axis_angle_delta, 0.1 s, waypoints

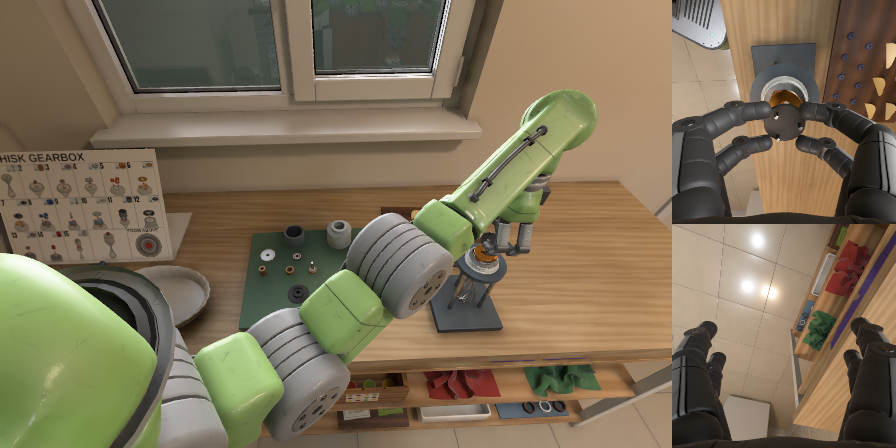R 474 -426 185, 0 0 -100, 64 77 0, 126, tips 18 -74 147, 18 74 147, -18 74 147, -18 -74 147. L 613 -38 235, -1 1 -100, 90 45 -1, 23, tips 19 20 131, 18 -19 131, -18 -19 131, -18 20 131. Base. Head 28 46. Camera 106 36 711, 61 33 -72, 47 -88 0

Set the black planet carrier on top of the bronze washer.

right position: 0.0 0.0 0.0
left position: 0.2 -0.1 -1.6; rotation: -0.71 -0.71 0.00 0.8; gripper: 0.8; thumb: 0.0 -0.4 -0.2; index: 0.0 1.0 -0.4; middle: 0.0 0.9 -0.4; ring: 0.0 -0.9 -0.4
base: 0.1 -0.1 0.0
head: -0.2 0.0
